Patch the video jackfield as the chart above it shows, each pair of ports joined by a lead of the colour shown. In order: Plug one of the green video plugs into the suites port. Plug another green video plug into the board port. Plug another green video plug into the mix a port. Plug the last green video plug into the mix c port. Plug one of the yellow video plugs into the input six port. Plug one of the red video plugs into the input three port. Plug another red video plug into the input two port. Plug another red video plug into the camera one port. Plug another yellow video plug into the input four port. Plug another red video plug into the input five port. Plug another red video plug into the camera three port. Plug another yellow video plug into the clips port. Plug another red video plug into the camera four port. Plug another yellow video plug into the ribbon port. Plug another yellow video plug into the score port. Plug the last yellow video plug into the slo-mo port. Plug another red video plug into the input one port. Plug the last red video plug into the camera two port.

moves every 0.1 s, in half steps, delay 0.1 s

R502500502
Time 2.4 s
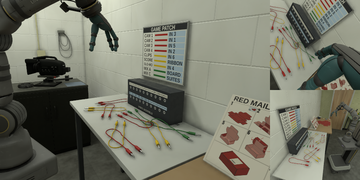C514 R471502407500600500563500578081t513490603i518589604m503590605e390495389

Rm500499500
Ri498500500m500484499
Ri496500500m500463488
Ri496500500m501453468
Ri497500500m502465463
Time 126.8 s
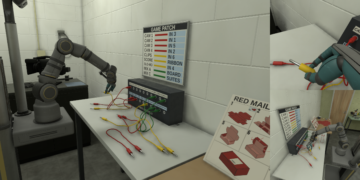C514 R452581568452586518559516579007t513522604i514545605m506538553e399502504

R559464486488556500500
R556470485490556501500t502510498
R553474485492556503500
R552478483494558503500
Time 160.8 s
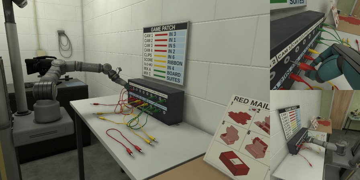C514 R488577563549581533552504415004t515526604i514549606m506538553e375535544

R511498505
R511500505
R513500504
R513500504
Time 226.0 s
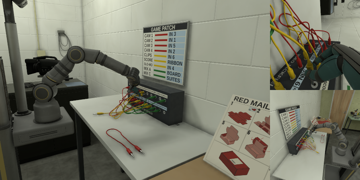C514 R505577534554578532448501585004t515527605i513549606m505538552e423512489

hold
hold
R504496503497488504500
R509494507495480509500
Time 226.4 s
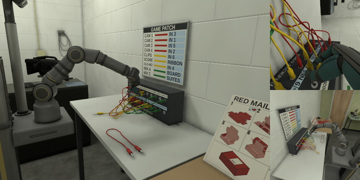C514 R505577534553578533446501584004t515527605i513549606m505538552e423512489

R513496508495480509500
R511498507
R511498507t500511496i502489496
R511498507t499510497i502490497
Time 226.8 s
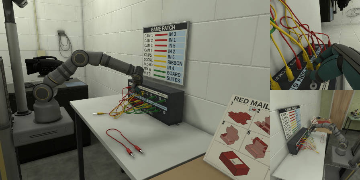C514 R507577536547581535439501579004t515527604i513549606m505538552e428517491

R511498507
R511500505
R511500505
R511500507t500511497i501489496
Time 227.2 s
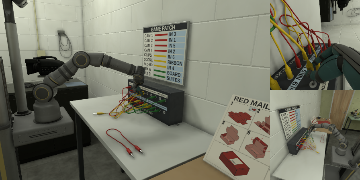C514 R508577536547581535439501579004t514527604i514549606m505538552e429519491

Rt500513496i501487495
Rt500515495i502485494
Rt500517494i503483493
Rt500519493i503482492
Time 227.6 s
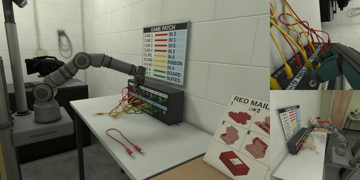C514 R509577537547581535439501579004t515527604i513549606m505538552e429520491

Rt501521492i504480491
hold
Rt503515495i498486494
Rt504512496i501488495
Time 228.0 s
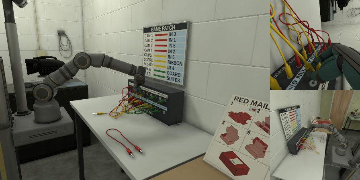C514 R509577537547581535439501579003t511527604i514548606m505538552e430520491

Rt505515495i501486495
Rt504513496i500489496
R494500497
R489500493t504515495i502487495
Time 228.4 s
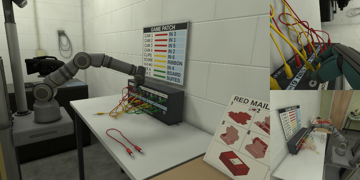C514 R509577537547581535439501579004t512527604i514549606m505538552e429519491

R489502493t504516494i502484494
Rt502510497i501491497
hold
hold
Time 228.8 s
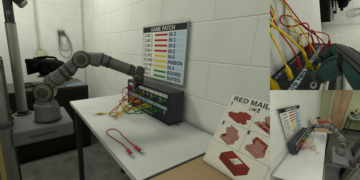C514 R507577536547581535439501579004t514527604i513550606m505538552e428518491

R502496500495508509500i502490497
R502494500490516515500
R504494501490514515500
R506498503
R509498505497504504500
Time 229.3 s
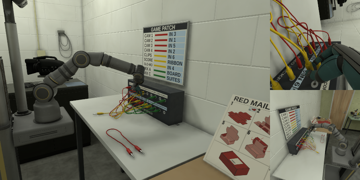C514 R508577536544585529444501583004t514527604i514550606m505538552e429519493

R511500507
R511498507
R511500505
hold
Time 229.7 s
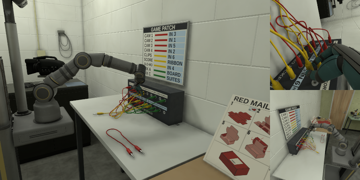C514 R509577537543586527445501584004t514527604i514550606m505538552e430521493

hold
hold
hold
R506498503t501516495i502483494m500500501
R511498507t502523490i504476488
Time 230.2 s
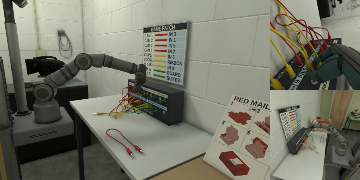C514 R510577537543586527445501584004t514527604i514550606m505538552e430521493

R515500508t503524490i505475488
R519500506t503525489i505475488
R521500503t502525489
R524498501t503530485i506471484
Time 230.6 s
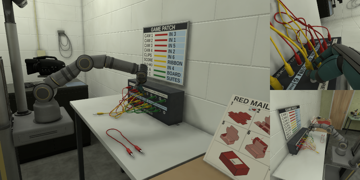C514 R512577539543586527445501584003t514528604i513549606m505538553e433525494

R526500501t503533482i507466479
R528500500t504536478i509462474
R531500502t505539475i510458469
R533500506t505541471i511455463
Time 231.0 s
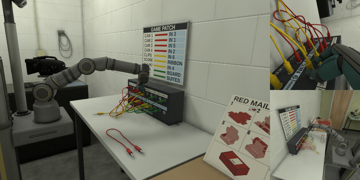C514 R514576539542586528445500583001t516531603i514551606m505538553e436530494

R531500506t504540470i511452460
R525500505t504537472i512450458
R517500504t504534474i512448457
Rt503532476i512446456
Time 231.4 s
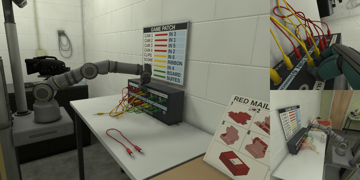C514 R518577540542587527444500583000t517538601i514557607m505538553e438535495

Rt504533474i512446459
hold
hold
R501498510
R492500513
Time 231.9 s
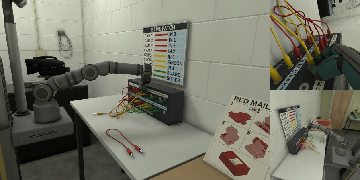C514 R518577540542586528444501583000t518539600i514558607m505538553e438535495

R487500512
R487498510t501527482i508455474
Rt501511495i502482495
R493498511t502501499i501502500
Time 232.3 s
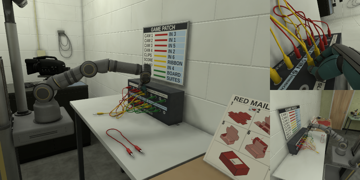C514 R517577540543586527445501584000t516535602i513555606m505538553e436530495

Rt502503498i501505500
Rt501504498i501506500
R499500504t501504498i500505500
Rt500498499i500506500m500500501
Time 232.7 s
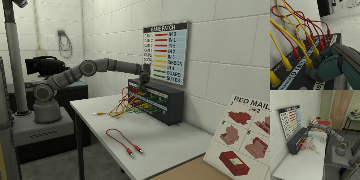C514 R516577541543586527445501584006t517530603i514559606m505538553e436530495

Rt497492501i499503500m500499505
Rt496489501i499499499m500500505
R490484501499502504500t495489501m500500505
R475454497495504511500t498495501m500500505
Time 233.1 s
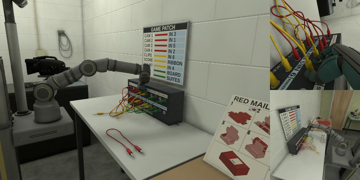C514 R516577541543586527445501584015t514522604i513561606m505537558e435530495

R448444503489508522500t499499501i500499500
R417458517480512535500m500500502e457444514
R392492526476516546500i500499500m500500501
R379524530473518552500
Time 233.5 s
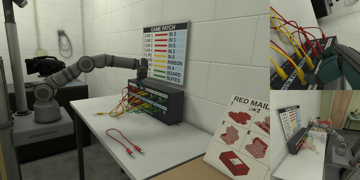C514 R506570542532593519450500586017t513519605i513560605m505537561e430521497

R374546523473518556500
R374556510473520556500
R376560494473520558500
R379562482475520558500
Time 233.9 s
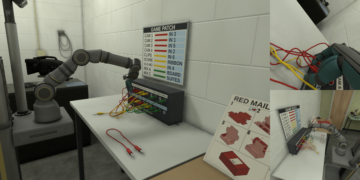C514 R485577545503600502460499592017t513519605i513560605m505537562e422515501

R382564477478520559500
R390564474480520559500
R400566475481518559500
R414566477483518557500
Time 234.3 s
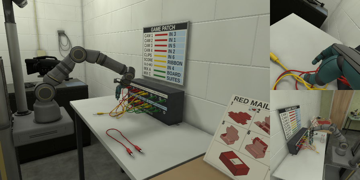C514 R464588541469595491471500596017t513519605i513560605m505537562e420513502

R431564481487516552500
R448558487490514546500e530532500
R464544491492510533500
R481526494496506519500
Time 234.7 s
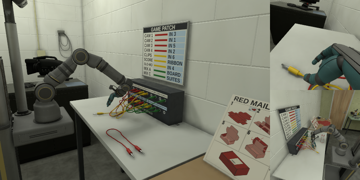C514 R452598538442581488480500598017t513519605i513560605m505537562e425518503

hold
hold
hold
hold
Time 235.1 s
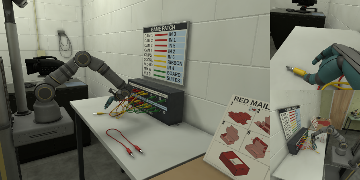C514 R450600538437577489482500598017t513519605i513560605m505537562e426519503

R488512502
R474526501
R466538502
R468540502
R474538501
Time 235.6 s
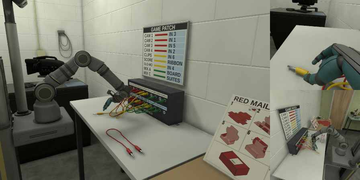C514 R446605538437577489482500598017t513519605i513560605m505537562e425519503

R480536501t500503500i500498500
R486530500t500505500i500495500
R490526501t500505500
R494516501t500505500i500495500
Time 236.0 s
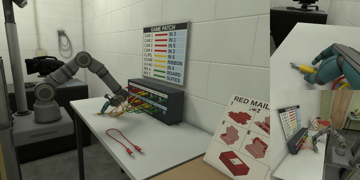C514 R442610538438577489482500598012t513522605i513557605m505537562e426520504

Rt500504500i500495500
Rt499504500i500495500
Rt499505500i500495500
Rt499505500i500494500
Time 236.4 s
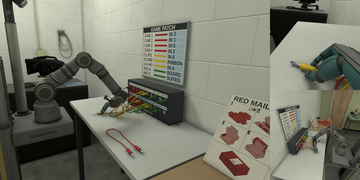C514 R442611539438577489482500598006t514526605i513553606m505537562e426520505

Rt499501500i501493500
Rt499508497i501492497
Rt500515494i502485493m500500497
Rt501522491i503480490
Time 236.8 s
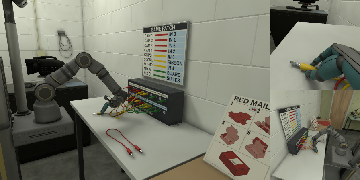C514 R442611539438577489482500598004t514527605i514550606m505537562e426521504

hold
Ri503481492m500500497
hold
hold
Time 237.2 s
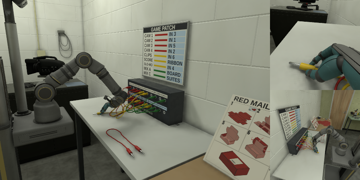C514 R442612538438577489482500598002t514529604i514550605m505537558e426521505

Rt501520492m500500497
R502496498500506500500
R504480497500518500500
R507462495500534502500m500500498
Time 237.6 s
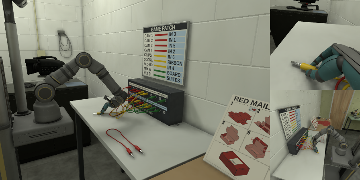C514 R442611538437577490484500599002t514528604i513550605m505537555e426520504

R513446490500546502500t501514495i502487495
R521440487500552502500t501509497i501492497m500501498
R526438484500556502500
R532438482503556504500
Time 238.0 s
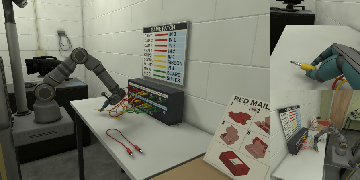C514 R444603538436577506509500600003t514528604i513551605m505538553e420511499

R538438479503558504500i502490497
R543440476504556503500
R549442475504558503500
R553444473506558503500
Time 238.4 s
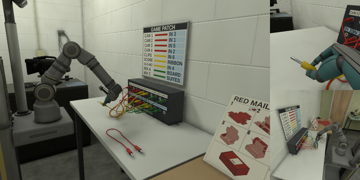C514 R451593535440575528541499591003t514529604i514551605m505538552e413505493

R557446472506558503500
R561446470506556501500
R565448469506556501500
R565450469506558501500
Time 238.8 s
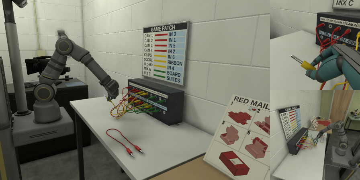C514 R460584531452573548569497573003t514529604i514551605m505538552e406501489

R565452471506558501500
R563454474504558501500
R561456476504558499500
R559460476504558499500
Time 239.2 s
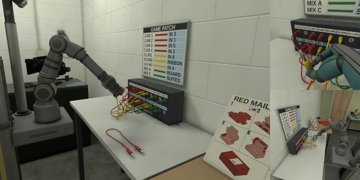C514 R472576527471571564589496546003t514529604i514551605m505538552e400498487

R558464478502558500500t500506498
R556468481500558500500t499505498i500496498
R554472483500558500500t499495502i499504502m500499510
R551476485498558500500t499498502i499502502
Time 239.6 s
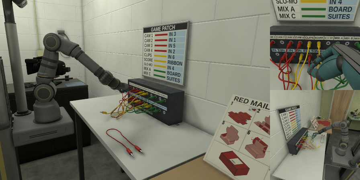C514 R482570523493571571599495514000t514535602i514544603m505538553e394496486

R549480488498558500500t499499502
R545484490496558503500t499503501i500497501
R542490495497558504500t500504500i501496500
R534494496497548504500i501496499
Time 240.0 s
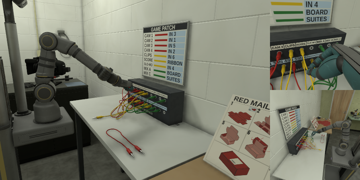C514 R491567521516571568598496481000t512533605i514546606m505537562e390496486

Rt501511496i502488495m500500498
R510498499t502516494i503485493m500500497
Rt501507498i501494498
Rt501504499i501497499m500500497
